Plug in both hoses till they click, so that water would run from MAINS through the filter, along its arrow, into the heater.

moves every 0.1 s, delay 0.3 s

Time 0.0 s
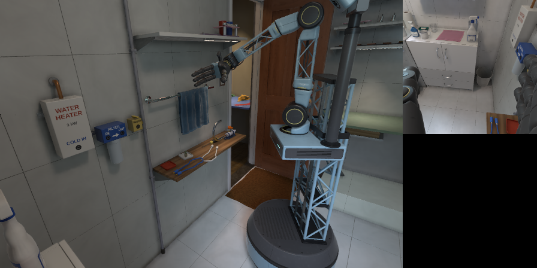C521 R508533540446531421418500557152t500408676i530590678m500590678r470590678e637463544

hold
Ri500503499r500503499
Ri500513494r500513494
Ri500520490r500520490
Ri500528483r500528483
Ri500521485r500521485
Ri500511491r500511491
Ri500505496r500505496
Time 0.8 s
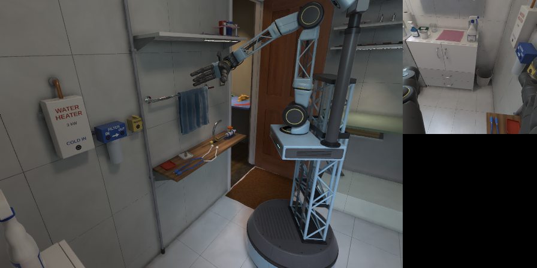C521 R508533540446531421418500557152t500407676i530611668m500590678r470611668e637463544

hold
hold
Ri500505496r500505496 B500500502
B500500507
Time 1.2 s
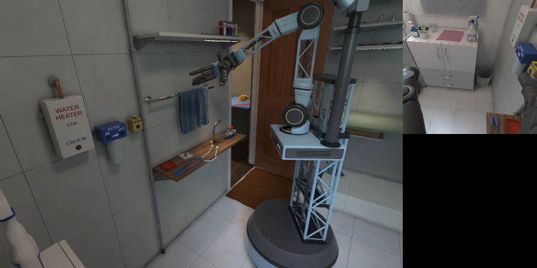C521 R508533540446531421418500557152t500407676i530620661m500590678r470620661e637463544

B500500513
B500500520
R500500499 B500500527
B500500534
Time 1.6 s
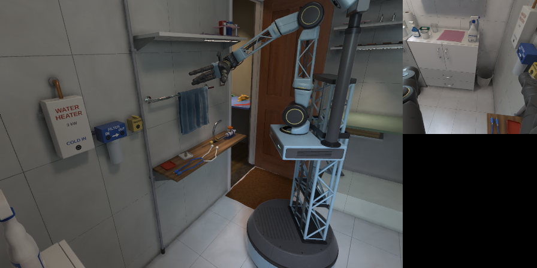C521 R508533538448531420416500555152t500407676i530624657m500590678r470624657e637463544

B500500540
B500500545
B500500550
B500500556
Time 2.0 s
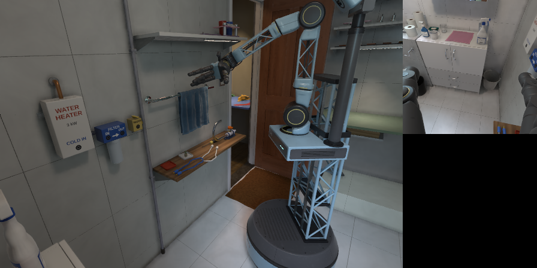C521 R510533524456531416411500546152t500407676i530625657m500590678r470625657e637463543

R500500499 B500500561
B500500565
B500500568
B500500571
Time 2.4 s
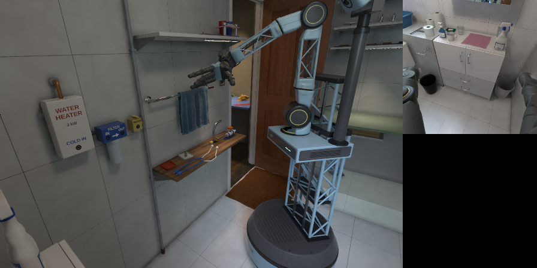C521 R514533504468531410406500533152t500407676i530625657m500590678r470625657e637463541

B500500574
B500500577
B500500579
B500500580
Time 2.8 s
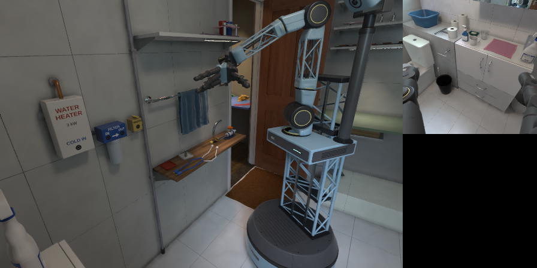C521 R525533476488531406401500513152t500407676i530625657m500590678r470625657e638463539

B500500580
B500500579
B500500579
B500500578
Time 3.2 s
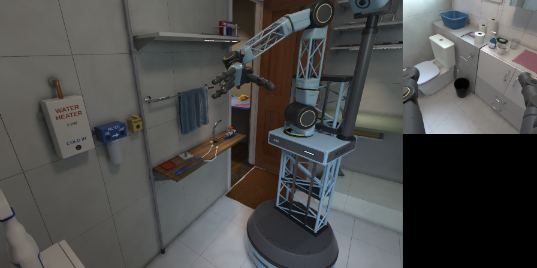C521 R548533446514531406401500486152t500407676i530625657m500590678r470625657e640463536

B500500576
B500500574
B500500571
B500500567
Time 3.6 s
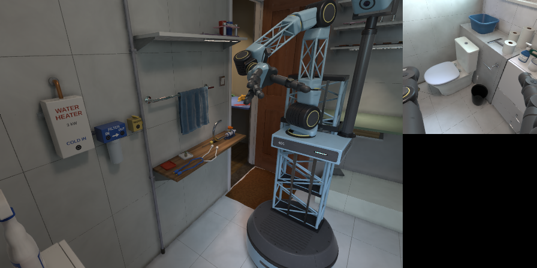C521 R570533427533531411406500466152t500407676i530625657m500590678r470625657e642463535

B500500563
B500500559
B500500554
B500500549
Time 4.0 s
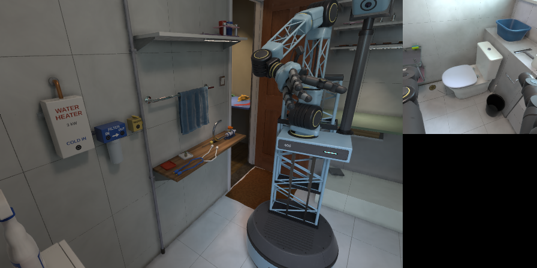C521 R597533413551531420415500447152t500407676i530625657m500590678r470625657e644463533

B500500544
B500500538
R499500501 B500500531
B500500524
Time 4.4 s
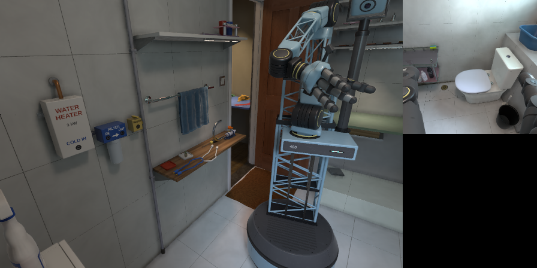C521 R618533407563531429425500434152t500407676i530625657m500590678r470625657e646463533

B500500518
B500500512
R499500500
B504500496
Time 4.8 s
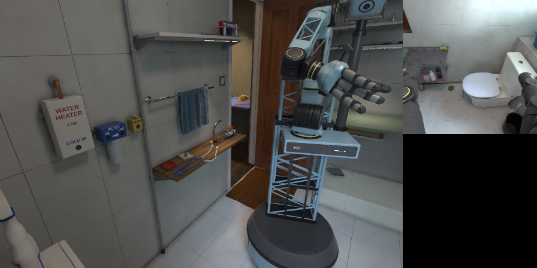C521 R630533405569531434431500428152t500407676i530625657m500590678r470625657e647463533

B512500484
B521499472
R498500498 B529499461
B537498452
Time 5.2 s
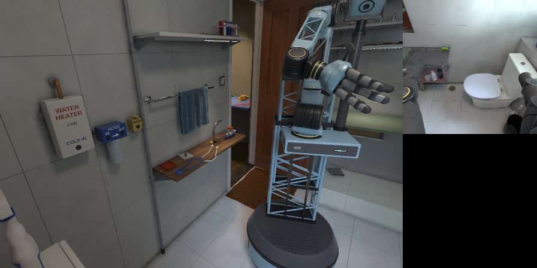C521 R629533403569531434431500428152t500407676i530625657m500590678r470625657e646463530

B543498444
R499501499 B548497437
B552497432
B555496429
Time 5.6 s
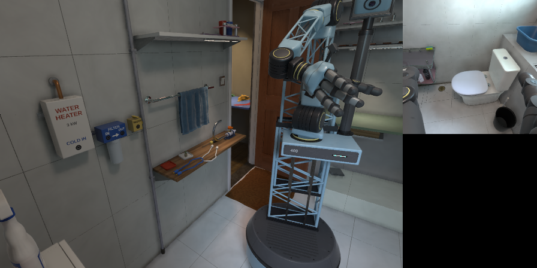C521 R604533392559531425421500439152t500407676i530625657m500590678r470625657e639463516

R499500500 B556496428
B555496429
B552497433
B548497438
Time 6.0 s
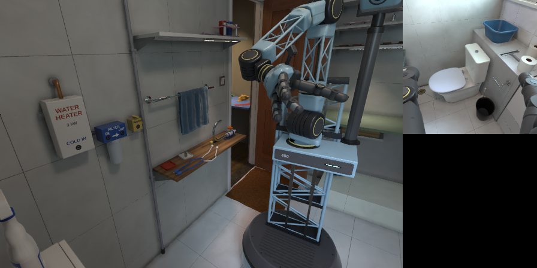C521 R569533384543531415411500454152t500407676i530625657m500590678r470625657e629463502

B543497444
B537498452
B530498463
R502500500 B521499473
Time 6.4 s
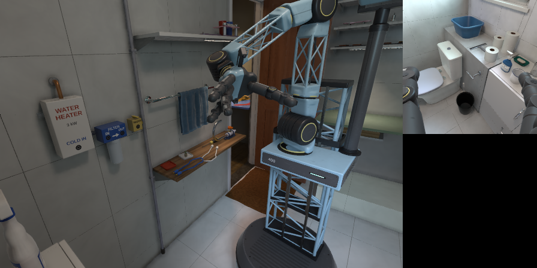C521 R531533383526531409404501473152t500407676i530625657m500590678r470625657e613463485

B512499485
R503499500
hold
hold
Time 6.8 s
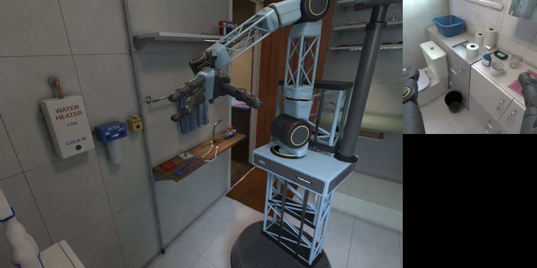C521 R511533385516531406401501483152t500407676i530625657m500590678r470625657e601463477

R499500500
hold
hold
R500500500
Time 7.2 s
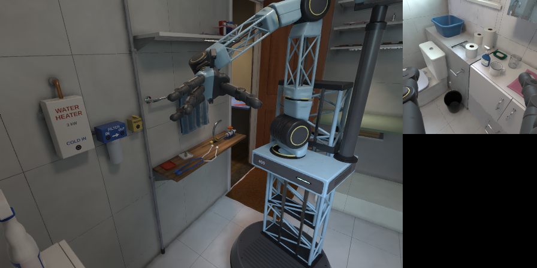C521 R511533385516531406401500483152t500407676i530625657m500590678r470625657e601463477

hold
hold
R500499500 B500500500
R500493500e500494500
R500485500e500485500
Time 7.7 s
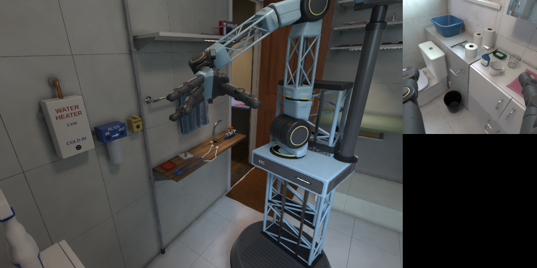C521 R511533385516531406401500484152t500407676i530625657m500590678r470625657e601463477

R500478500e501479500
R500474500e502479501
R500476500e502480501
R500480501e500480500
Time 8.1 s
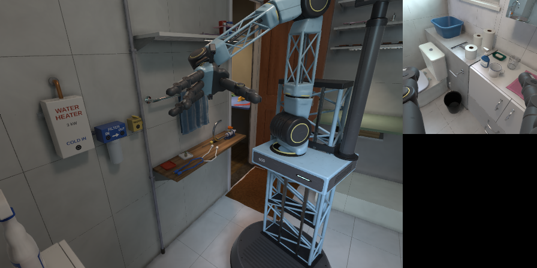C521 R511528385516531406401500484152t500407676i530625657m500590678r470625657e601460477

R500481500e500480500
R500480500e500480500
R500482500e499480500
R500487500e497480499
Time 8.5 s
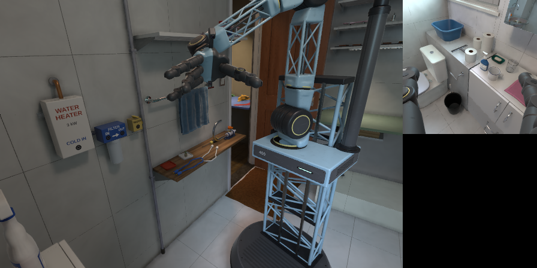C521 R511518385516531406401500484152t500407676i530625657m500590678r470625657e602451477

R500495500
hold
hold
hold
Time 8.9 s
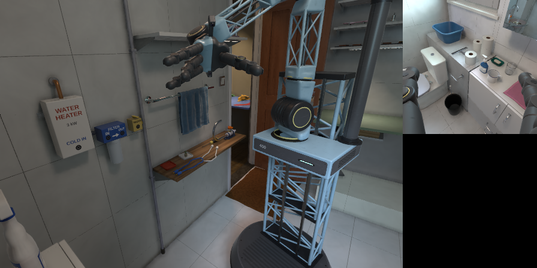C521 R511511385516531406401500484152t500407676i530625657m500590678r470625657e601443477

hold
R490506504501502501500t500502500m500498500
R479513508502504501500t500505500m500495500
R466522514503502500500
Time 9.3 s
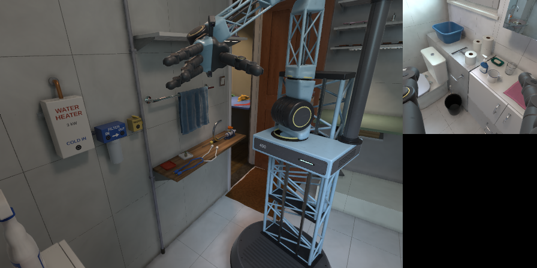C521 R511512385516531406401500484152t500407676i530625657m500590678r470625657e601442477

R458528519504499500500t500504500m500496500
R454532523505497499500t500504500m500496500
R456532525505495498500t500504500m500496500
R458532527505494497500m500496500
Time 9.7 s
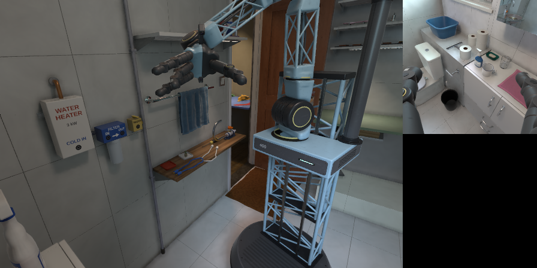C521 R498521390513535407401500486148t500413676i530625657m500585678r470625657e588442474

R459533529506494497500t500503499m500496499
R461533531506494497500t500503499m500496499
R464532533505495498500t500503500m500496500
R466533535505496498500t500503500m500495500
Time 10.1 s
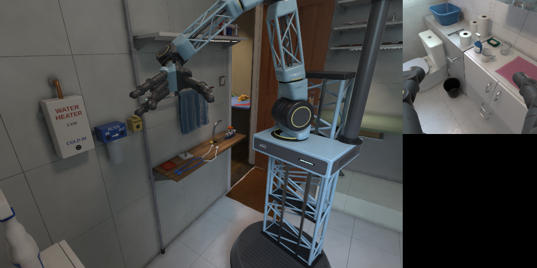C521 R481533400522541411402505479140t500417676i530625657m500580679r470625657e568446471

R468533537506498498500t500503500m500495500
R471533538507499499500t500504500m500495500
R473533539507501500500t500504500m500495500
R476533541506503500500m500495500
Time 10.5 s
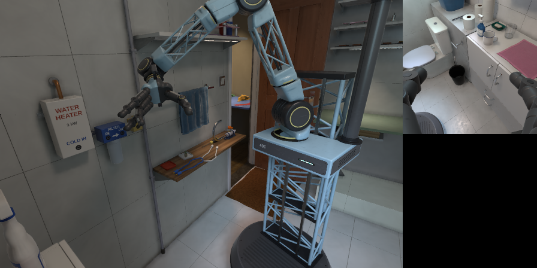C521 R465548415530547417405510472130t500420676i530625657m500574678r470625657e545454470

R478533543506505501500t500503500m500495500
R480533543507507502500t500504500m500495500
R483533544507509502500t500504500m500495500
R486533545507510503500t500504500m500495500
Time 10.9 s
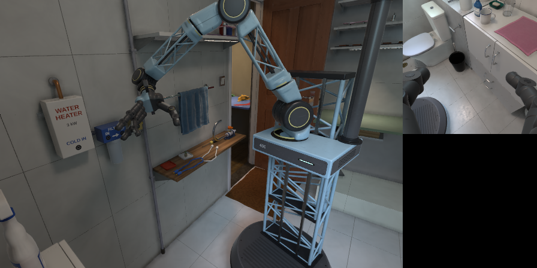C521 R452565435527555421404514476119t500425676i530625657m500567678r470625657e529463474

R487534546507511503500t500504499m500494500
R490534546508513504500t500504499m500494500
R493534546508514504500t500504500m500494500
R496532547508515505500t500504500m500494500
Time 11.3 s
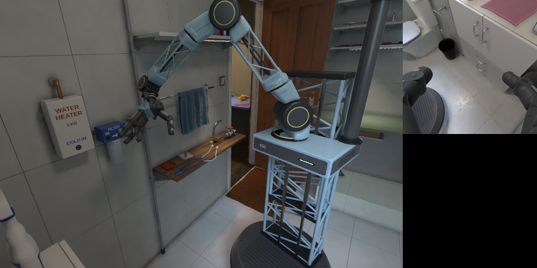C521 R446578453516562423401512490110t500429676i530625657m500562678r470625657e524466478

R497532547507515505500t500505500m500495500
R499533547507515506500t500505500m500495500e498502510
R502534547507515506500t500505500m500495500
R504534547507515506500t500505500m500495500
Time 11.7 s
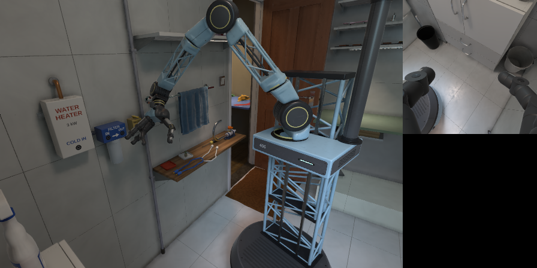C521 R442594476493571430401505515097t500434676i530625657m500554678r470625657e522468485

R506534547506514506500t500505500m500495500
R508534548506513506500t500505500m500495500
R511533547506512506500t500505500m500495500
R513533546505511506500t500505500m500495500
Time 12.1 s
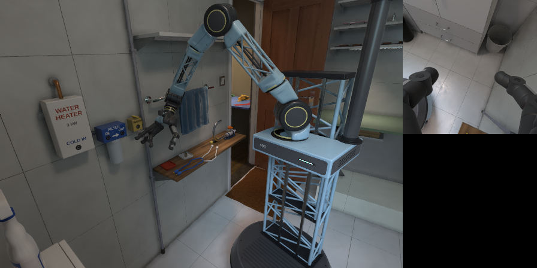C521 R442608494475574438406496533087t500439676i530625657m500549678r470625657e521469489

R515533545505510506500t500505500m500495500
R516534545504509506500t500505500m500495500e490517527
R518533545504508506500t500505500m500495500e489520529
R520533544504506506500t500505500m500495500
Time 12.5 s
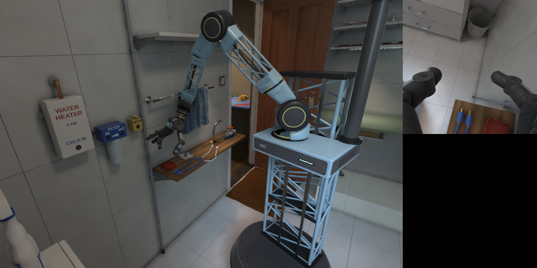C521 R446622515458575449414485548076t500444676i530625657m500544678r470625657e518474500

R523533544503506506500t500505500m500495500
R525533543503505505500t500505500m500495500
R526531541503505505500t500505500m500495500
R525523533502503505500t500505500m500495500
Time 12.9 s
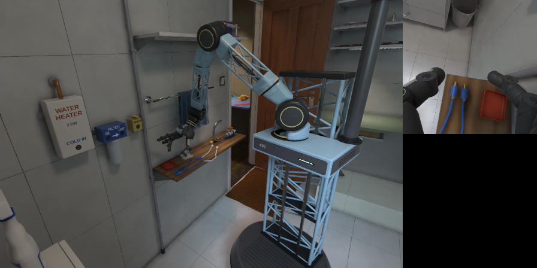C521 R454637535447574458421474556065t500449676i530625657m500538678r470625657e513482513

R524515524501502504500t500505500m500495500
R519508516t500505500m500495500
R514504509t500505500m500495500
R507501504t500505500m500495500
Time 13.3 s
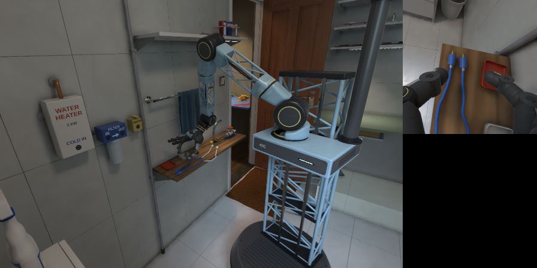C521 R465649552439570463426467559054t500455676i530625657m500532678r470625657e512493530

Rt500505500m500495500
Rt500505500m500495500
Rt500505500m500495500
Rt500505500m500495500
